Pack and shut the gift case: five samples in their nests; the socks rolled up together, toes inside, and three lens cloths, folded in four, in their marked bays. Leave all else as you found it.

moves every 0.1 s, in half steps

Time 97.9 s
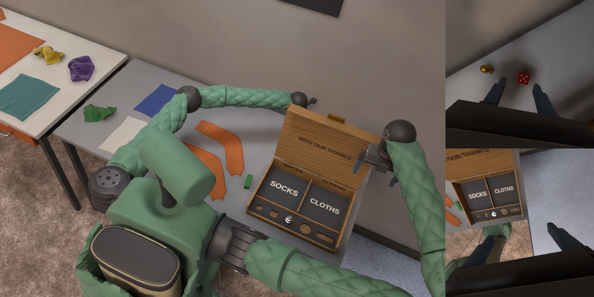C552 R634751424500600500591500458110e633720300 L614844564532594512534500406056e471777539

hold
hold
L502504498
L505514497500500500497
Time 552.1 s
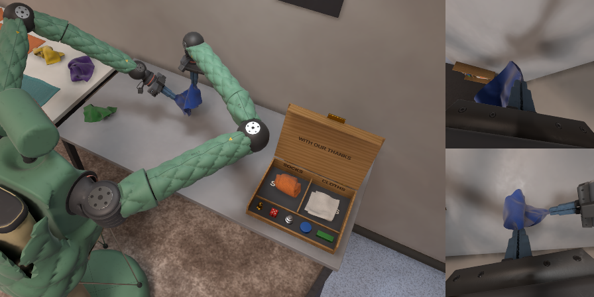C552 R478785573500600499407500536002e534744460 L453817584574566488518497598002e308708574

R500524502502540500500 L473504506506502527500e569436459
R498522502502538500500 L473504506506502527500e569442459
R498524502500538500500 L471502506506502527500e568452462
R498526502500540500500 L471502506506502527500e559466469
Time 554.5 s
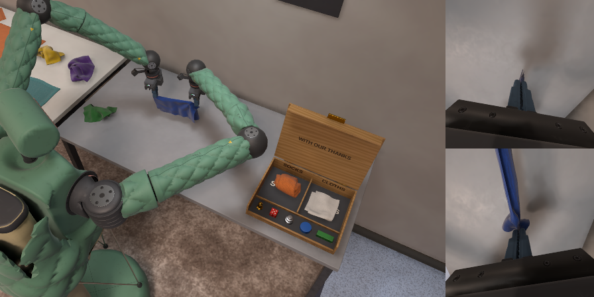C552 R481823578500600500522500598002e534757464 L429822592501600500526500597002e334687557

hold
hold
hold
hold
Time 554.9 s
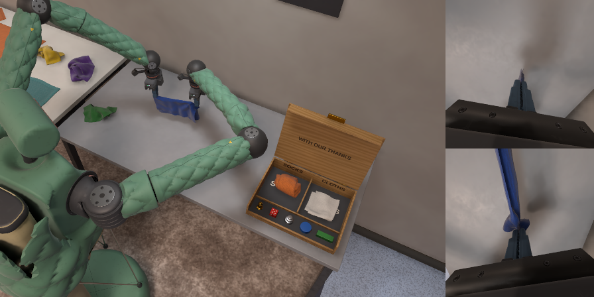C552 R481823578500600500522500598002e534757464 L429822592501600500526500597002e334687557

hold
hold
hold
hold
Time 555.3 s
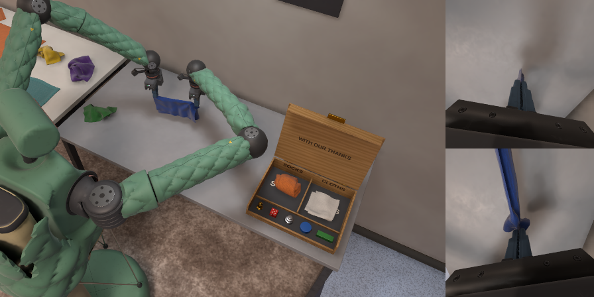C552 R481823578500600500522500598002e534757464 L429822592501600500526500597002e334687557

hold
hold
hold
hold
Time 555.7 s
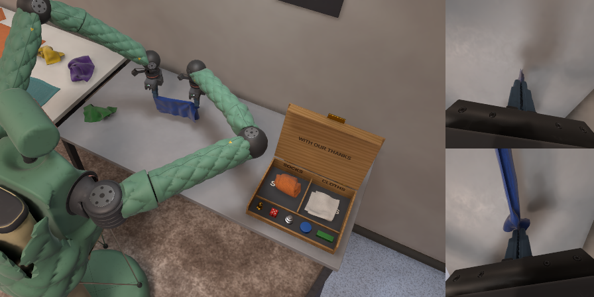C552 R481823578500600500522500598002e534757464 L429822592501600500526500597002e334687557

hold
hold
hold
hold
hold
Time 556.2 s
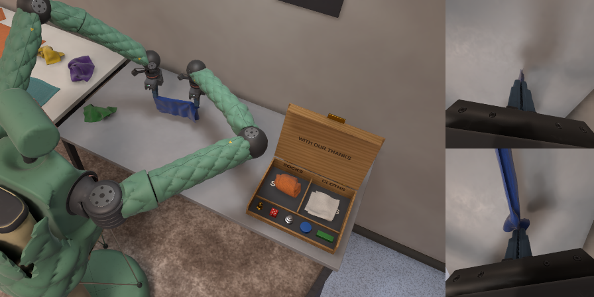C552 R481823578500600500522500598002e534757464 L429822592501600500526500597002e334687557

hold
hold
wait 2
R499500496 L495504497e508524517
R499506494502500500500 L493510495e502530522
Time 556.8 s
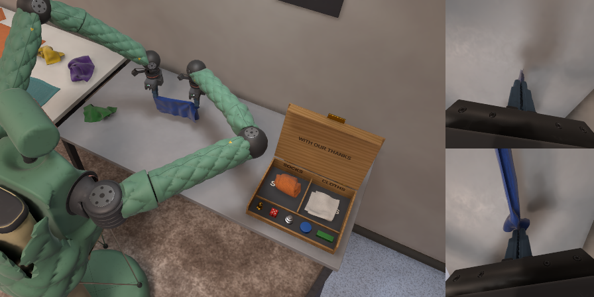C552 R481823578500600500522500598002e534757464 L429823591501600500526500597002e334687558

R500514490 L490518492502500500500e496540529
R499520486504500499500 L489524488504500499500e493546534
R498524482 L489528484504500501500e491546535
R497526476504500497500 L486530480504500501500e491546535
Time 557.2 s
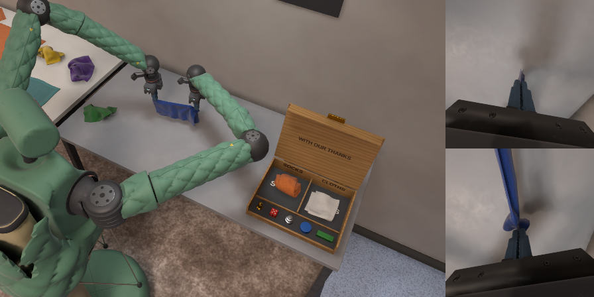C552 R480828576500600502522498597002e535759461 L428827589501600502526498597002e331692562

R496524472505500497500 L485528477506500499500e492542530
R495520468507498496500 L484524473508500498500e493534524
R495516468509498496500 L484518471510500498500e494532522
R495514466509500496500 L483518469510500500500e496532521
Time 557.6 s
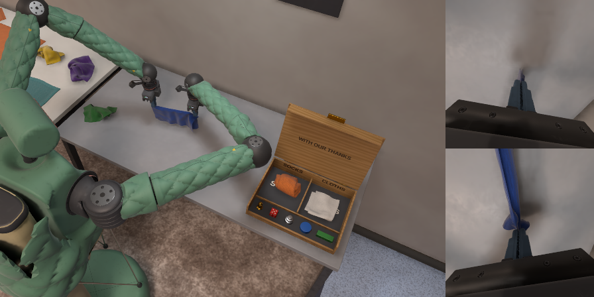C552 R479833570501600507522492597002e538762456 L426833584503600507526493596002e327696565

R495514466507500496500 L483516469510498500500e496532521
R495514466507500496500 L485516466508498500500e496534521
R495512466507500496500 L485516468508500500500e494534522
R495512466507500496500 L483518469508500500500e495538524
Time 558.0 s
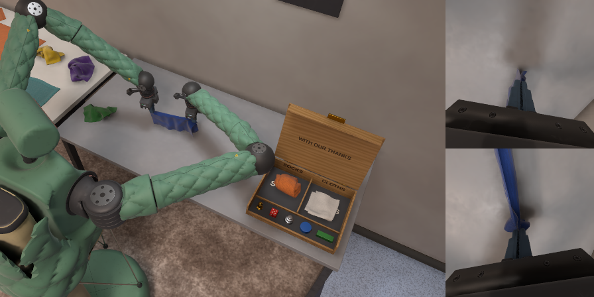C552 R477837564503599513522486597002e541763449 L424836577504599513525486596002e324699568

R493514467509500496500 L483518469510500498500e493540524
R493514467509500496500 L483518469510500498500e493542524
R495514464509500496500 L485518466510500500500e493546526
R495514466509500496500 L485518468510498500500e495550527
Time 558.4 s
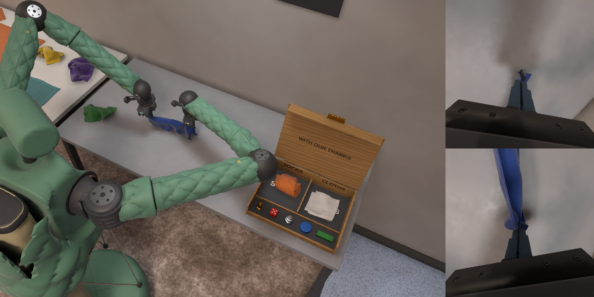C552 R476840557504598520522480595002e543765443 L423840571506598519525480595002e321705572

R495516466509500496500 L485518468510498500500e494552528
R495516466509500494500 L483520469510500500500e494556528
R495516468509500494500 L484518471510500498500e493558526
R494516469509498496500 L483520469510500498500e494564528
